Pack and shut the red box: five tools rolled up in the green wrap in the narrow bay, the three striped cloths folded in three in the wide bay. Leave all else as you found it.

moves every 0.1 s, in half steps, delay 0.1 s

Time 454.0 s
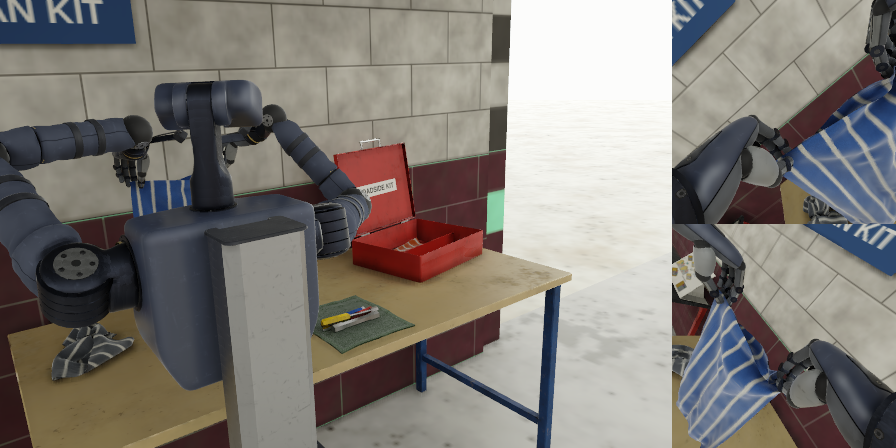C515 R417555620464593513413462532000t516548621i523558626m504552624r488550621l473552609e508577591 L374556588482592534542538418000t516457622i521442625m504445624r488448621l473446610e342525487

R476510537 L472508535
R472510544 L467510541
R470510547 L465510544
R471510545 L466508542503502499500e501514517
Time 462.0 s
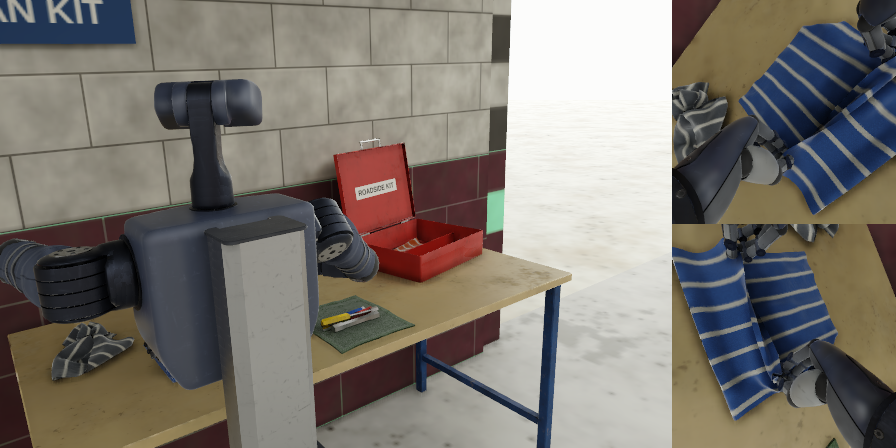C515 R433665597540590485416543532000t516549620i523559626m504553624r488550621l473552609e511612578 L387665565520590462540457419000t518455622i518441626m504448624r488450621l473449610e340579505

hold
hold
hold
R501500503503500507500t502515492i497484493m500496497r500502500l499502500 L497500501505500503500t500480490i502518493m501504498r500499500l499498500
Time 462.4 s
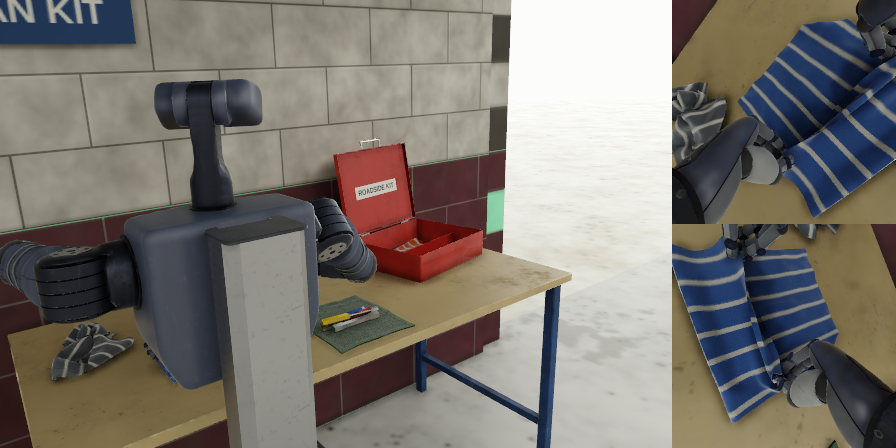C515 R432666597541590485416544532000t516549620i523559626m504553624r488550621l473552609e510612578 L387665566520590461540457419000t518455622i518441626m504448624r488450621l473449610e341579505

R499500506506500513500t500500499i498495497m500504500r500509501l500506500 L496500502510500506500t499496497i502507496m500495500r499491501l500495500
R499500506506500517500t500482503i499506499m500512501r500515501l499514500 L496498502514500508500t497514502i502494499m500488501r500484501l499486500e495486497
R497498505506500517500t500475504i500510500m500513501r500512500l500512500 L496498502514500508500t496521503i501490499m500488501r500482501l500485500
R497498505507502516500t499475504i500511501m500512501r500508499l500508500 L497500505515500506500t497522503i501489500m500488501r500489499l500487500
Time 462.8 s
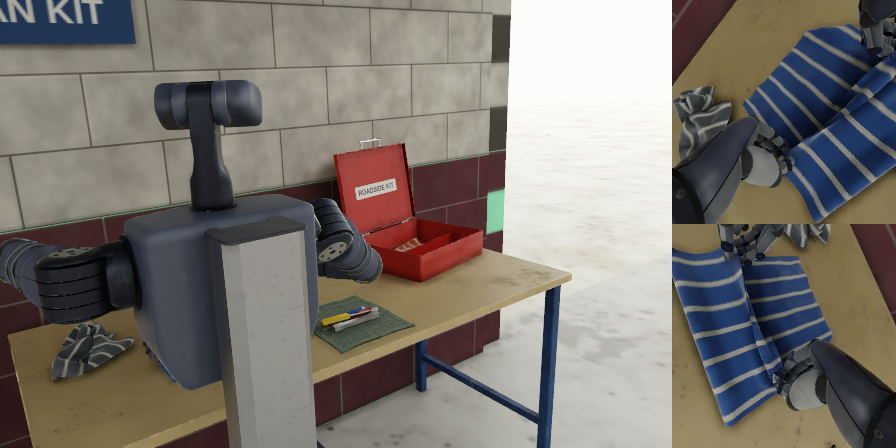C515 R432666599532594488412534533006t516540622i521562625m504561625r487562622l472562609e514613577 L386666567516594469542465416007t517461623i520439625m504440624r487438622l472439610e340578505

R496500507505504515500t499488501i500506500r500506500l501507500 L497500505513500505500t499511501r500495499l501492500
R496500507505506515500t500497500i500501500m500503500 L495500504512500507500t500503500i500499500
R497502505505506515500t500501500l500504500 L497500505514500508500
R497502505506508513500r500501500 L497502505515500506500t500499500
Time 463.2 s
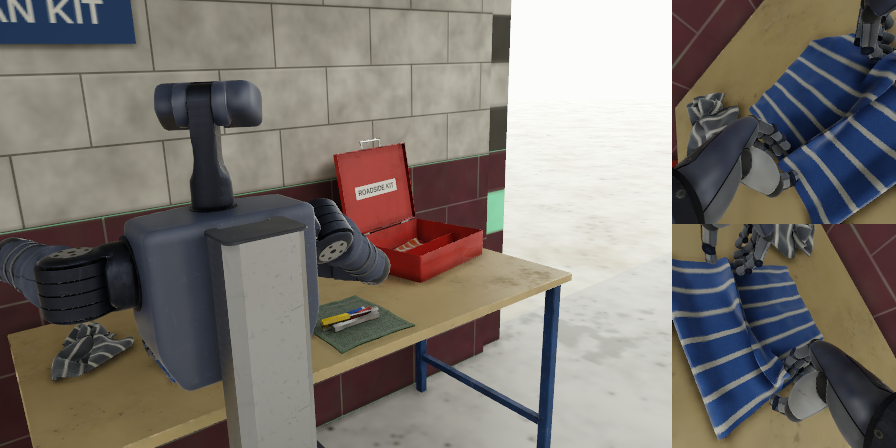C515 R430666601521597491410523537031t515524624i521570625m504570625r487569622l473571609e518613575 L385666568511597478544476413031t515476624i521431625m504431625r487430621l473428610e339577504

R497502505506508513500 L495502504513500505500
R496500507505508515500 L495502504512500507500
R496500511506508513500 L496502507512500507500
R493500516506510513500 L493500512513500505500
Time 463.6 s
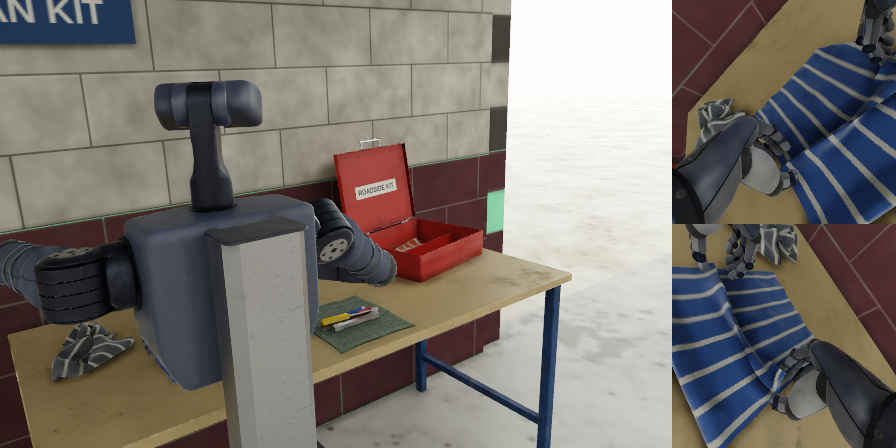C515 R429666602511599495411512543030t515524624i521569626m504570625r487570622l472572609e522614573 L384666570506599488544486411030t515476624i521431625m504431625r487430621l473428610e339578504

R489500522507510511500 L486500520515500506500e500500500
R486500524506512510500 L481500524514500508500
R487500522506512510500 L481500524512500507500
R494500515 L489500514
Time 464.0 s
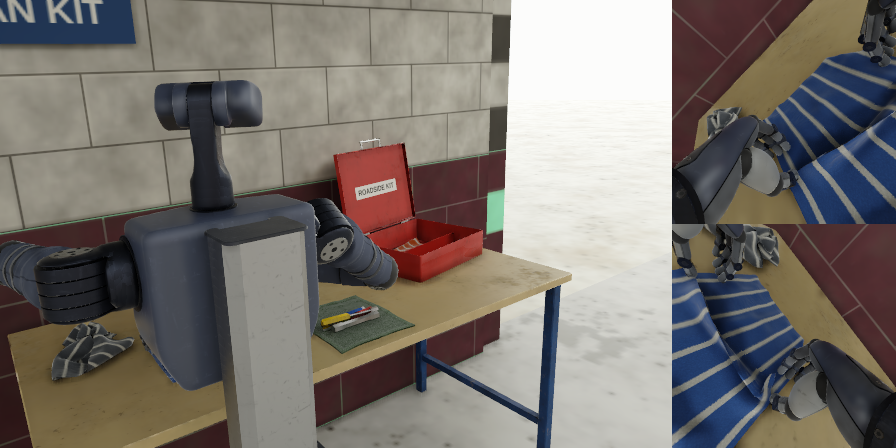C515 R426666607502600499414503551030t515524624i521569626m504570625r487570622l472572609e523615572 L380666575501600498545498411030t515476624i521431625m504431625r487430621l473428610e339579504

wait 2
L500500500
hold
R500498500 L500498500i500499500
R500486500500506500500 L500484500500502500500
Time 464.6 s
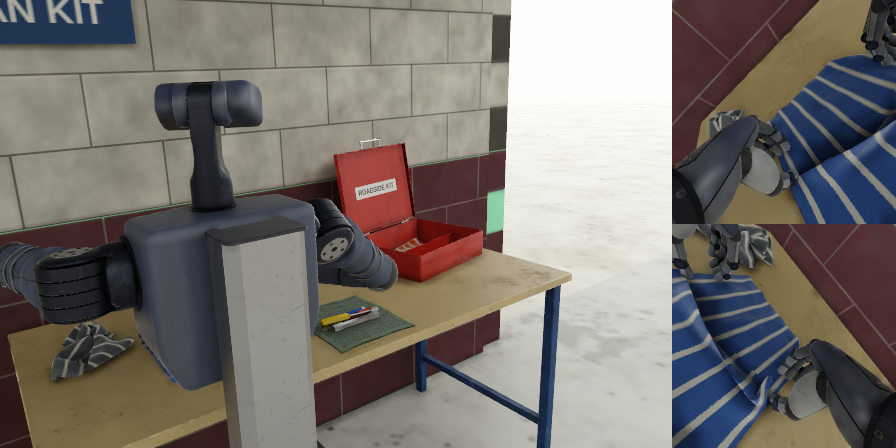C515 R426666608501600500415501553030t515524624i521569626m504570625r487570622l472572609e523616571 L379666576500600500545500411030t515476624i521431625m504431625r487430621l473428610e339580504

R501470498500510500500 L501470498
R502460492500514500500 L504460493502504501500
R508458486500514500500 L508458486500504500500
R516470472500512500500 L518470474500504500500e491474492
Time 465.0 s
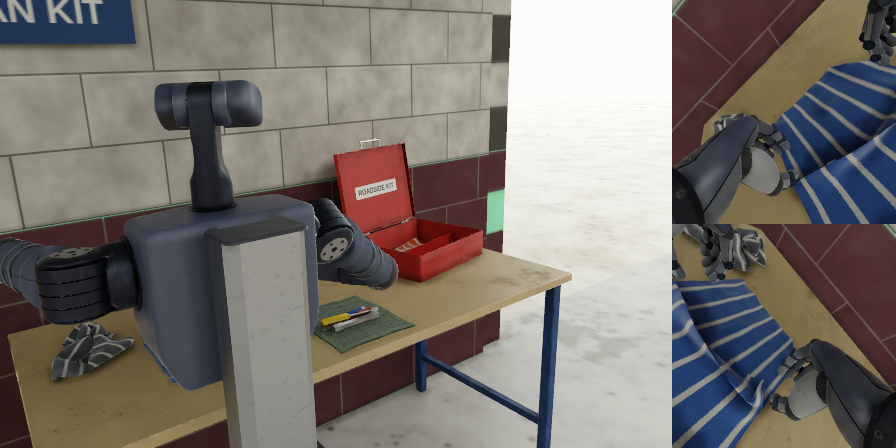C515 R426661608501600500419501558030t515524624i521569626m504570625r487570622l472572609e523615572 L380661576500600500543500410030t515476624i521430625m504431625r487430621l473428610e338577503

R525486459500508500500 L530486462e498484499
R530496450500506500500 L537496454
R532496449500506500500 L538496453
R531496448500506500500 L538496453
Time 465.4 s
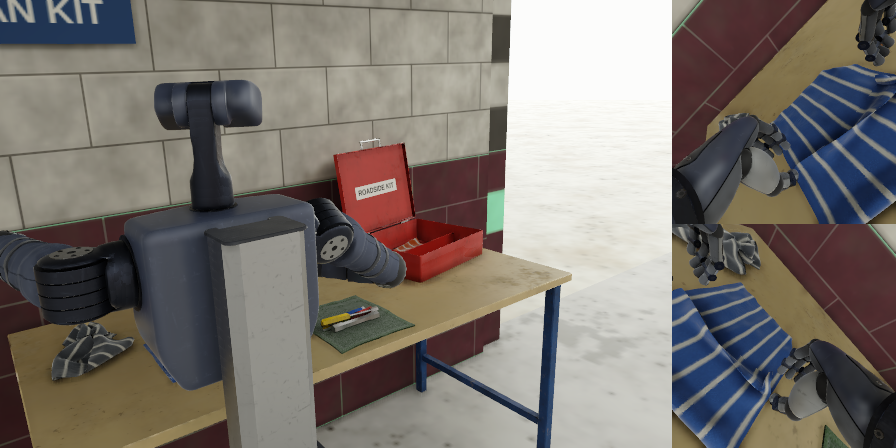C515 R431657600500600500423500564030t515524624i521569626m504570625r487570622l472572609e529613569 L385657568500600501542501409030t515476624i521430625m504431625r487430621l473428610e337573502

R531498448500506500500 L537498454498502499500
R530502450500506500500 L537502454e504504505
R529504452498506499500 L535506456500502500500e508508507
R526512460 L530514462e508516507
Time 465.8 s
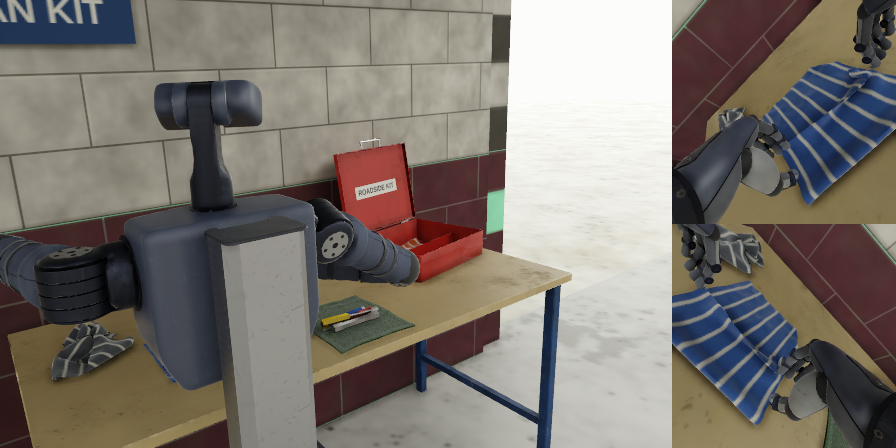C515 R437656589500600501426499567030t515524624i521569626m504570625r487570622l472572609e536611565 L393656558500600500541500409030t515476624i521430625m504431625r487430621l473428610e337575502

R521520468 L522520471e508518507
R513522478 L515520479
R508516486 L513514487
R505508491 L507510492
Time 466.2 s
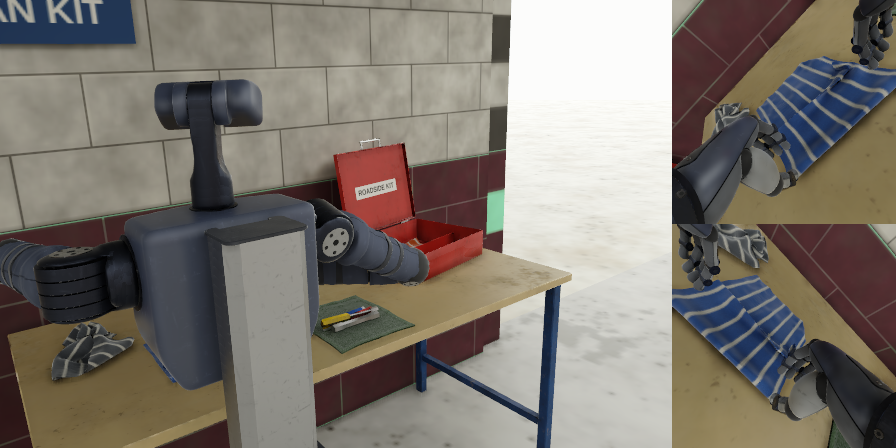C515 R442660582500600500427500569030t515524624i521569626m504570625r487570622l472572609e541609562 L398660551500600501540501409030t515476624i521430625m504431625r487430621l473428610e338578503

R502502497
hold
hold
R497510501 L499510502
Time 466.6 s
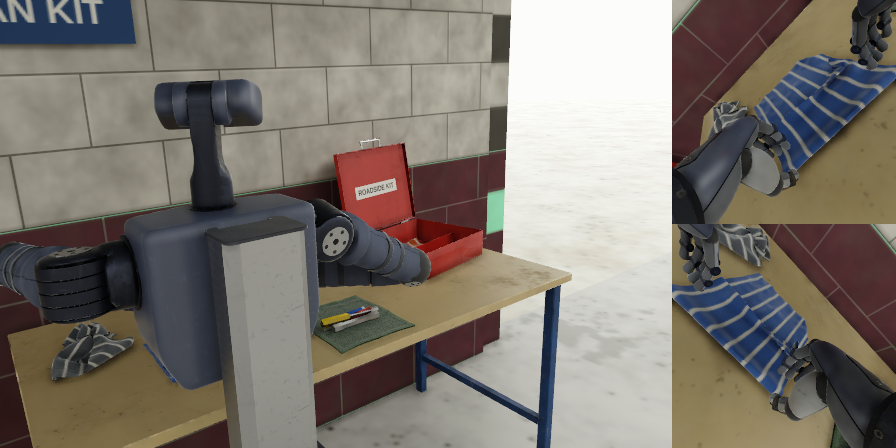C515 R443661580500600500427500568030t515524624i521569626m504570625r487570622l472572609e542609562 L399661550500600500540500409030t515476624i521430625m504431625r487430621l473428610e339580504

R497518501502500501500 L499518502
R498522499 L500522500502500501500
R498522499502500501500 L499522502
R496524500e499508497 L499524502502500501500
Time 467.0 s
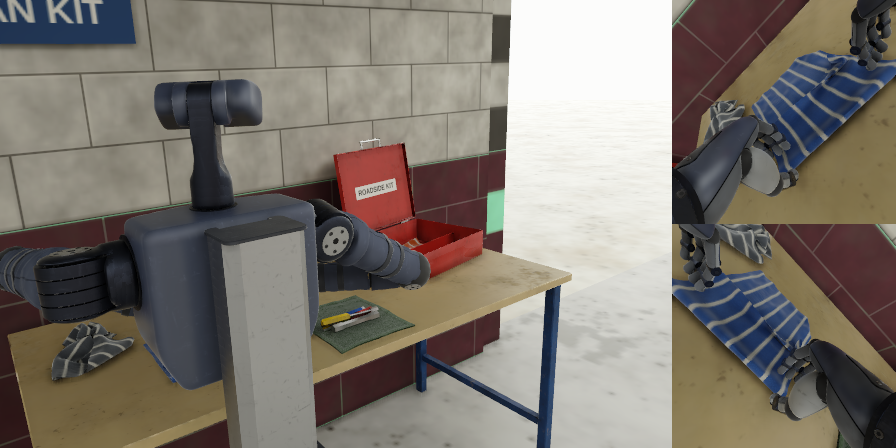C515 R442665580500600501427500568030t515524624i521569626m504570625r487570622l472572609e541611561 L399665550499600501540501409030t515476624i521430625m504431625r487430621l473428610e339582504

R498522499501500503500 L500522500502500501500
R498512499 L500512500
L500504500
R500500500
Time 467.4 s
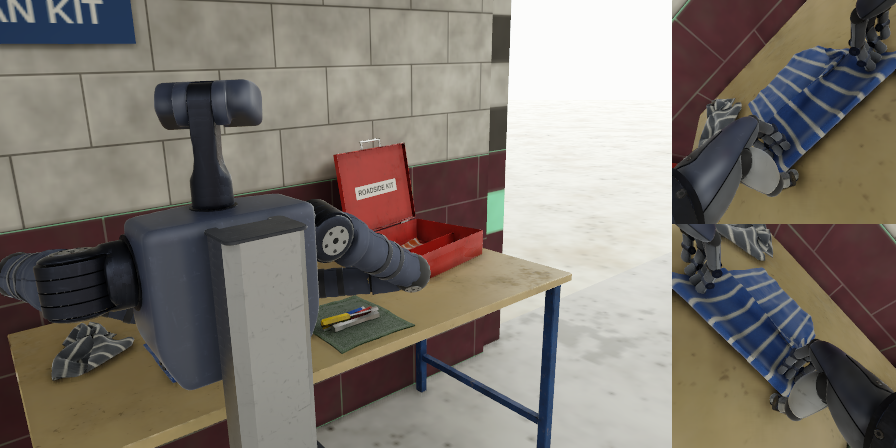C515 R442668580499600501427498568030t515524624i521569626m504570625r487570622l472572609e541612560 L399668551499600502540502409030t515476624i521430625m504431625r487430621l473428610e340585504

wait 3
L500500500
R500504500 L500504500
R500506500 L500506500
L500506500
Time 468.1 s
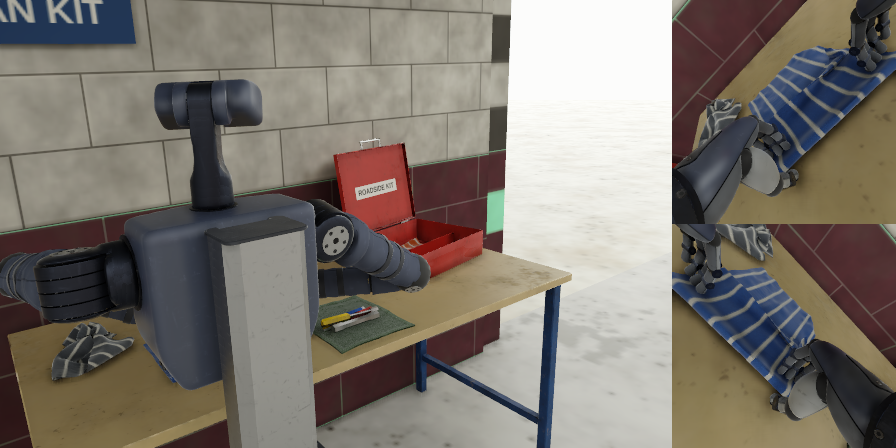C515 R442669581499600501427498568030t515524624i521569626m504570625r487570622l472572609e541612560 L399669551499600502540502409030t515476624i521430625m504431625r487430621l473428610e340586504

R500504500i500501500 L500506500
R500506500 L500508500t500501500
Lm500499500
R500508500t500499500m500500501
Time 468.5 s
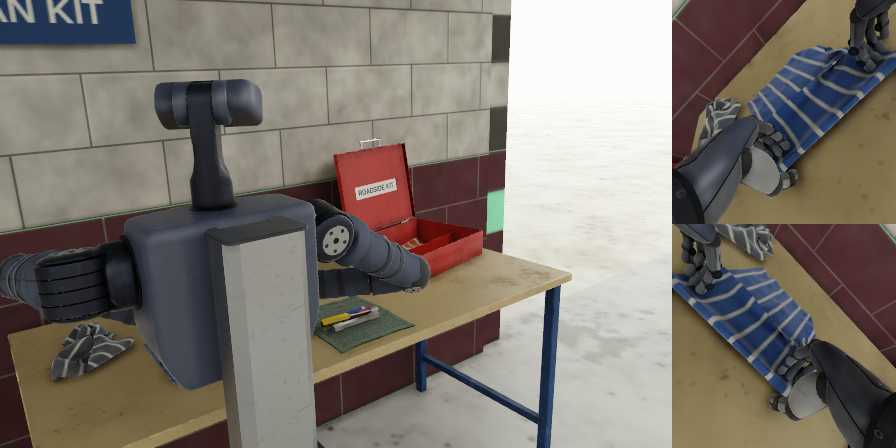C515 R442669580498600501427498568030t515524624i521569625m504570625r487570622l472572609e541613560 L399669551499600502540502409030t515476624i521430625m504431625r487430621l473428610e340586504

Rt500502500i500499500r500495500l500495500 Lt500498500m500500501r500505500l500505500
Rt501507499i500496500m500499500 Lt501493499i500503500m500502500
Rt501513497i500494498m500498499 Lt501486497i500506499m500503499
R500506500t501513497i500493498m500497499r500498500l500498500 Lt502483495i500508498m500504498
Rt501510498i500494499m500497500r500498500l500498500 L498508499t501487496i500507498m500504499r500502500l500502500
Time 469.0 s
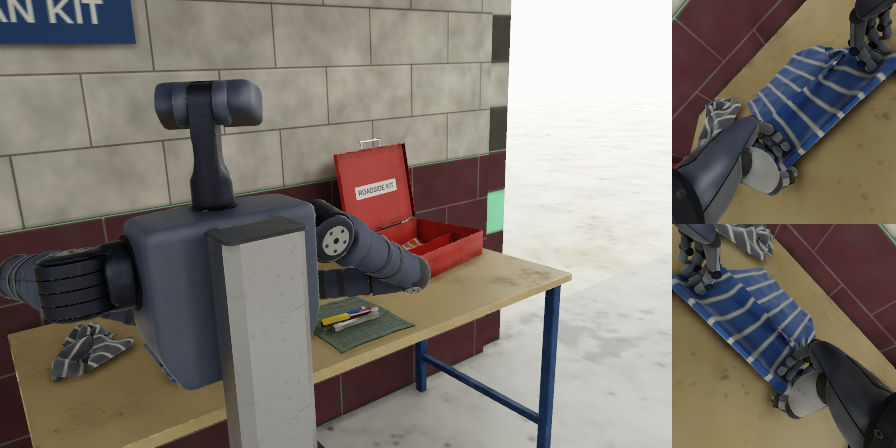C515 R442669581498600502427498568021t516531623i521566625m504568624r487565622l472567609e541613560 L399669551499600502540502409022t515469623i521433625m504432624r487435621l473433610e341586504

R501506498t501508498i500495499m500497500 Lt500495499
Rt499492503i500505502m500502502 L499506497r500502500l500502500
Rt499495502i500502501m500501501r500498500l500498500 L499508497t500501501i500501501m500501501r500502500l500502500
R502508501t499499501i500500501m500500501 Lt499503501i500500501r500502500
